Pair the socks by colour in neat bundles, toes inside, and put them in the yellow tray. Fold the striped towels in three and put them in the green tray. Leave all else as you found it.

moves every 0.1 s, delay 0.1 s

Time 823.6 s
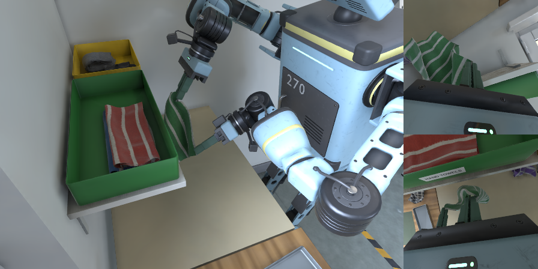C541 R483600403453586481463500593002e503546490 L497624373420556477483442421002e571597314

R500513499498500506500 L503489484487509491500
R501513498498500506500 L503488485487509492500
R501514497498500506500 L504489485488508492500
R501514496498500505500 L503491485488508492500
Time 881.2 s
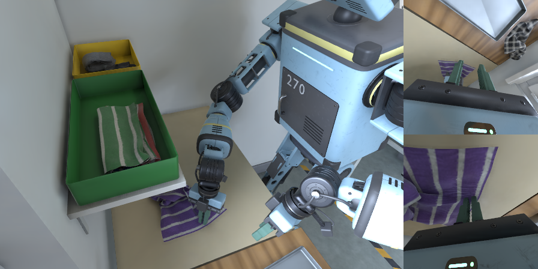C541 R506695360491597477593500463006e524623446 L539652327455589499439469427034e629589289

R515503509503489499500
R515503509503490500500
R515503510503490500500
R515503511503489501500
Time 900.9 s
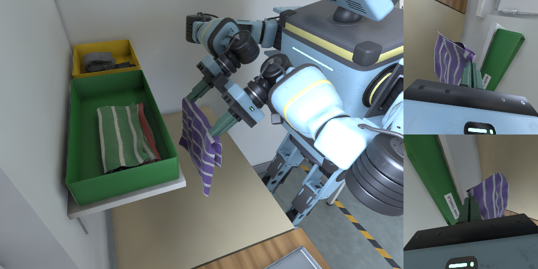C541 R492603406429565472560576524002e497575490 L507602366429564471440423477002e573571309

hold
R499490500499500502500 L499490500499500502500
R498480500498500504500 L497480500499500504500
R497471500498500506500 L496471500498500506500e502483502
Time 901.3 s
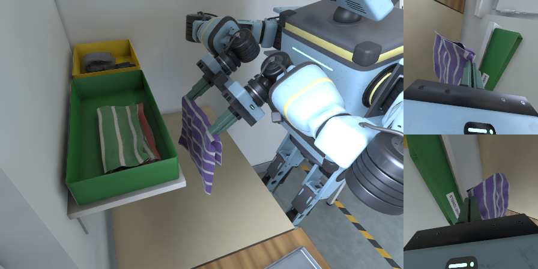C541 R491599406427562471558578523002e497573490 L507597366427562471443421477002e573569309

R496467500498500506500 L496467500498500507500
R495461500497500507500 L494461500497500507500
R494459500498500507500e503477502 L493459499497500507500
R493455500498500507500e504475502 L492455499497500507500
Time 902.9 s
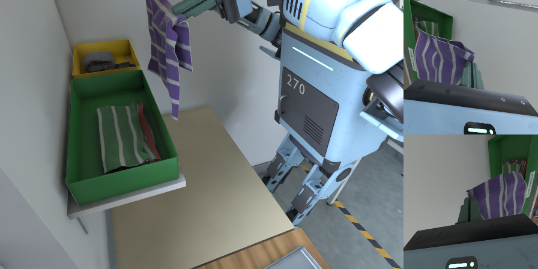C541 R470531400415541466538591515002e505543486 L486529361415540466463408485002e573540322

R467497487502500494500 L467496488502500495500
R471498489502499495500 L471498489502500494500
R478500492502499494500 L478500492502501494500
R486507495503500492500e503496488 L486507495503500493500e494498511
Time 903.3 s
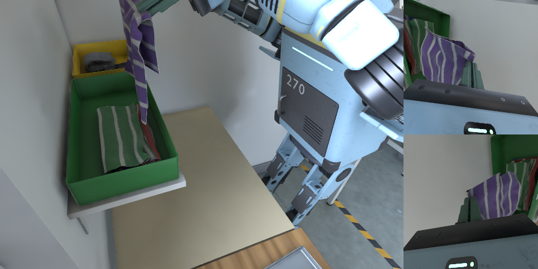C541 R457530395420550468546587518002e505543478 L473528356419549468454413482002e568540328

R493515497504500491500 L492515497503500491500
R496519498503500492500 L496518498503500491500
R497518499502500493500 L497518499503500493500
R499510500502500496500 L498511500502500496500
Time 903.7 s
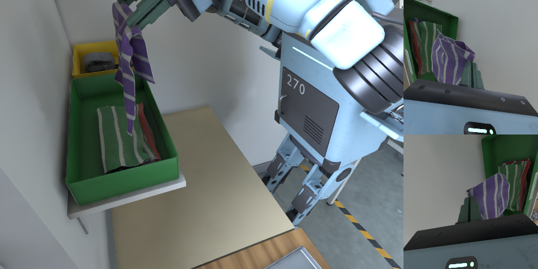C541 R455537394426561470556580522002e506544475 L471535355426560470444420478002e566541331

R500503500
hold
hold
hold
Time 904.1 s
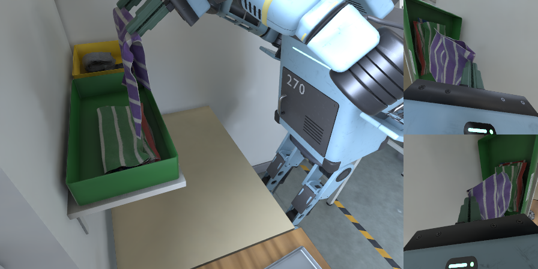C541 R455538394427562471557579523002e506544475 L471536355427561471443421477002e565541331

hold
hold
hold
hold
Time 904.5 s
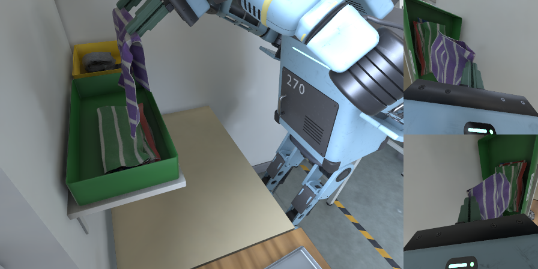C541 R455538394427562471557579523002e506544475 L470536355427561471443421477002e565541331

hold
hold
hold
hold
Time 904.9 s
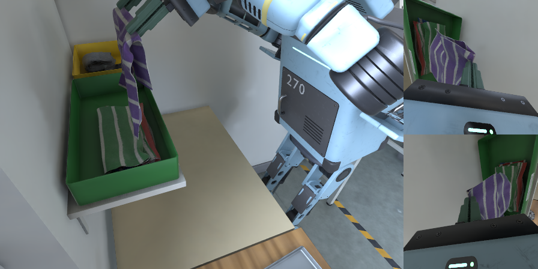C541 R455538394427562471557579523002e506544475 L470536355427561471443421477002e565541331

hold
hold
hold
hold
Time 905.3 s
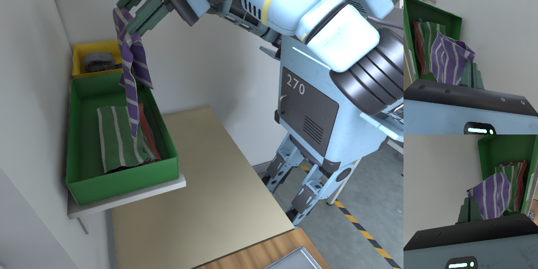C541 R455538394427562471557579523002e506544475 L471536355427561471443421477002e565541331

hold
hold
hold
hold
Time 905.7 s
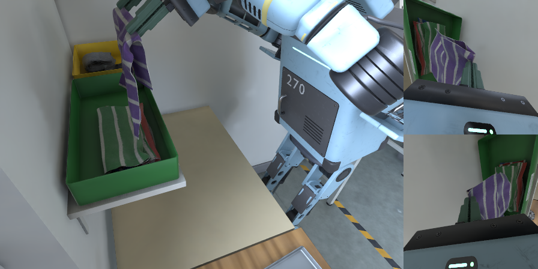C541 R455538394427562471557579523002e506544475 L471536355427561471443421477002e565541331

hold
hold
hold
hold
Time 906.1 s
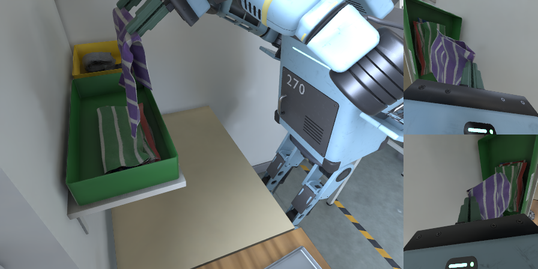C541 R455538394427562471557579523002e506544475 L470536355427561471443421477002e565541331

hold
hold
R504506501500500499500 L504507501500500499500
R507513502 L508514502
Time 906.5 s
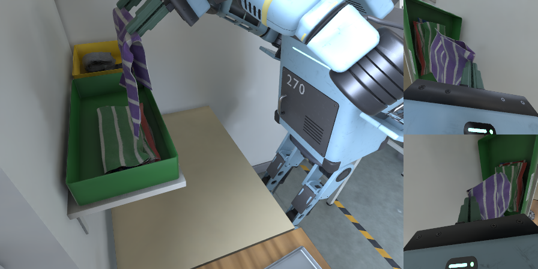C541 R456539394427562471557579523002e505544476 L471537355427562471443421478002e565542330

R508519503501500498500 L509518502501500499500
R508521503 L508520502501500498500
R506520502500500498500 L506520502
R503518501500500498500 L503518501501500498500
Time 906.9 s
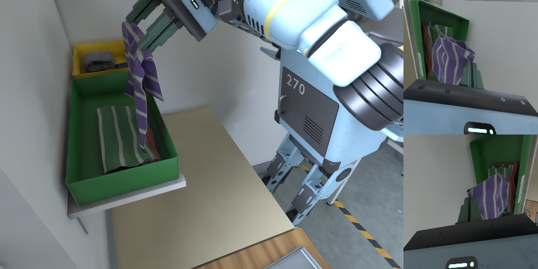C541 R459547396428564471559577523002e503549479 L475545356428563471442422477002e566546326

R495515498501500498500 L495515498501500498500
R486513495 L487512495500500498500
R479511492501500499500 L479512492500500498500
R475511491500500499500 L475511491
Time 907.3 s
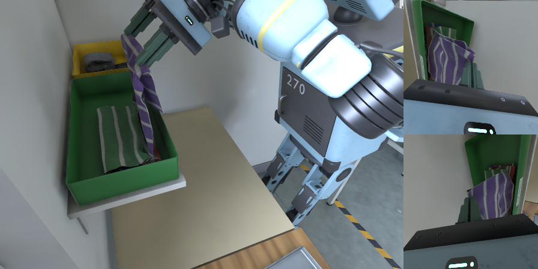C541 R454553394430565472561576524002e502552477 L470551354430565472439424476002e564549327

R477512491500500498500 L477511492501500499500e493503509
R481513493 L481512493
R484513493501500498500 L483513494501500499500
R484516494 L484516494501500498500
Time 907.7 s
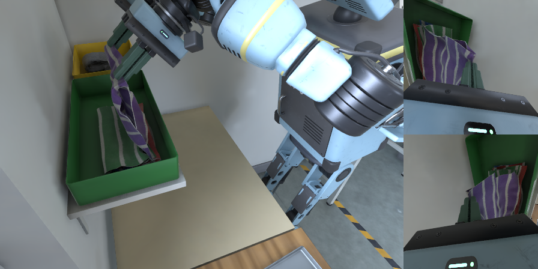C541 R445559390432568473563574525002e502555472 L460557351431567473438426475002e561551331

R484518493501500498500 L483517494500500498500
R483519494501500498500 L483520493500500498500
R484520494500500498500 L484520494501500498500
R484520494500500498500 L485519494501500498500
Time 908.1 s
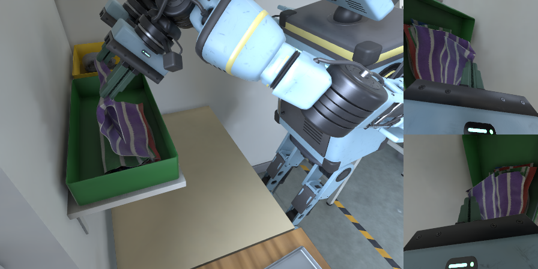C541 R438567387434570474565571526002e502558467 L453565348433570473435428474002e557555334

R486519494501500497500 L485518496501500497500
R487518495501500497500 L486517495501500497500
R488516496501500497500 L488516496501500497500
R490515496501500497500 L490515496501500497500
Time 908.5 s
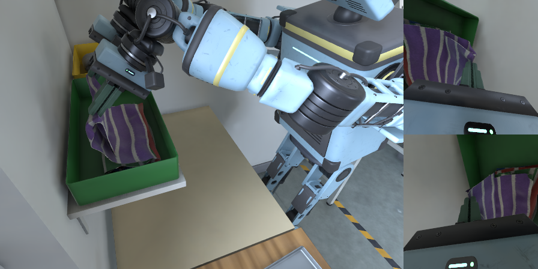C541 R432575385437573475568568527002e504561461 L447573345437573474432432473002e553558341

R492515496501500497500 L492514497501500497500
R493516497501500497500 L493515497501500497500
R495513498501500498500 L494513498501500498500
R496510499501500499500 L496510499
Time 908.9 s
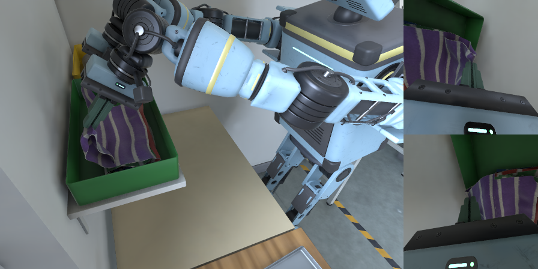C541 R429582383440576476571565528002e505563456 L444580344440576476429435472002e550560346

L498505500
R500502500500500499500
L501500500500500499500
hold
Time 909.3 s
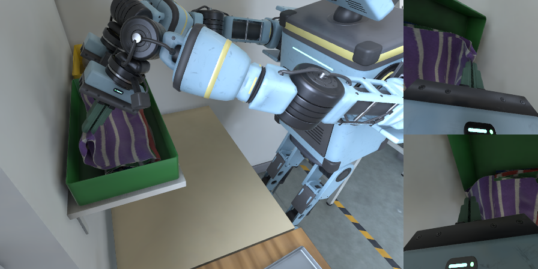C541 R428583383441577476572564528002e506563455 L444581344440576476429435472002e550561347

hold
hold
R506499502501500498500 L505499502501500498500
R511498504502500495500 L511498504502500495500
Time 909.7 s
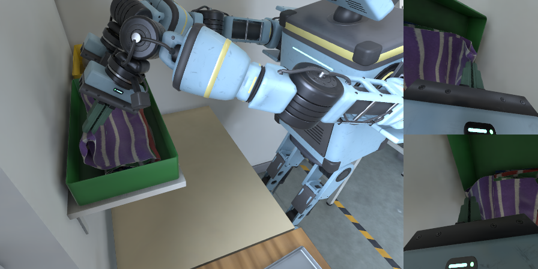C541 R429583383441578477572563528002e505563455 L444581344441577476428437472002e550561346

R515498506503500492500e501492502 L516498505503500492500
R518500506503500491500e500492503 L518500506503500491500
R519503507504500491500 L518503507503500491500
R518504507504499490500 L518505507504500491500
